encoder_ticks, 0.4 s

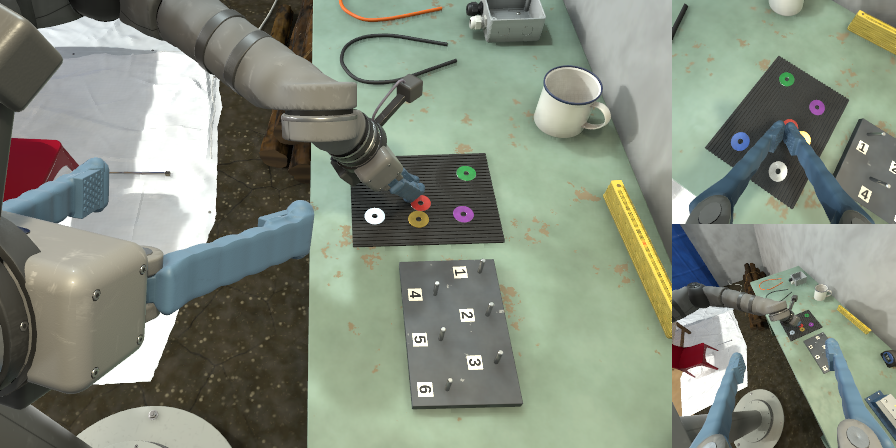R joints 65 60 -9 141 -115 113 -8, 379 -193 414, 55 55 -62, 72 -69 3, 124. L joints 78 14 -93 80 -156 84 49, 685 6 37, 53 -1 -85, -2 -100 0, 0. Camera 372 -427 692, 24 53 -82, 89 -45 -3
2786,2732,1944,3655,734,3328,1962,124,2935,2204,991,2953,275,3004,2607,0

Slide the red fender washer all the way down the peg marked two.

2785,2732,1944,3655,734,3328,1962,124,2942,2204,977,2954,286,2994,2618,0
